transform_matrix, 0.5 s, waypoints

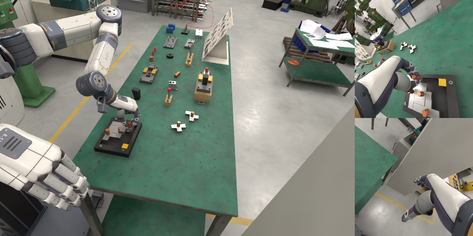R 432 -156 315, 0 0 -100, 100 0 0, 96, tips 15 -12 123, 21 106 124, 4 106 125, -13 107 122, -28 104 102. L 422 240 86, 0 0 -100, -86 -52 0, 6, tips 15 -36 124, 24 -57 125, 6 -58 125, -10 -40 63, -20 -36 59. Camera 659 -319 677, -6 73 -68, 98 17 9
right matrix: 0.000 1.000 0.000 0.432 1.000 0.000 -0.001 -0.156 -0.001 0.000 -1.000 0.315; gripper: 0.096; thumb: 0.015 -0.012 0.123; index: 0.021 0.106 0.124; middle: 0.004 0.106 0.125; ring: -0.013 0.107 0.122; little: -0.028 0.104 0.102
left matrix: 0.519 -0.855 0.002 0.422 -0.855 -0.519 0.003 0.240 -0.002 -0.003 -1.000 0.086; gripper: 0.006; thumb: 0.015 -0.036 0.124; index: 0.024 -0.057 0.125; middle: 0.006 -0.058 0.125; ring: -0.010 -0.040 0.063; little: -0.020 -0.036 0.059

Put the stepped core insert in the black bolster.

right matrix: 0.001 1.000 0.000 0.432 1.000 -0.001 0.000 -0.157 0.000 0.000 -1.000 0.315
left matrix: 0.536 -0.844 -0.008 0.423 -0.843 -0.535 0.061 0.237 -0.056 -0.025 -0.998 0.068; gripper: 0.000; thumb: 0.017 -0.055 0.116; index: 0.022 -0.048 0.122; middle: 0.005 -0.049 0.121; ring: -0.010 -0.040 0.062; little: -0.019 -0.036 0.059
